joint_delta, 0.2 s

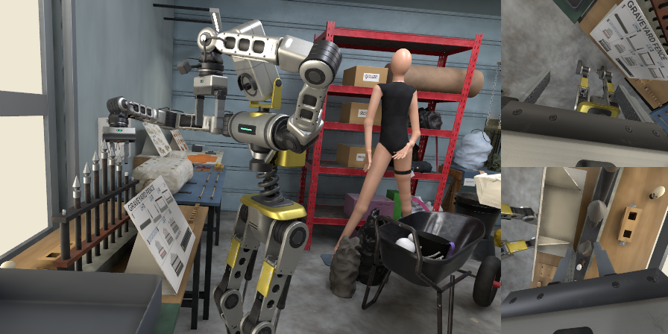R joints 89 51 -79 86 -76 87 -48, 504 -226 335, 4 34 -94, 99 -12 0, 32. L joints 146 44 -114 105 131 -97 56, 358 188 505, 0 0 -100, 0 -100 0, 110. Torso joints 466. Base. Camera 733 966 541, -55 -82 -17, -83 55 7

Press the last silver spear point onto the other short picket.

R527515517485521551467500 B500500500
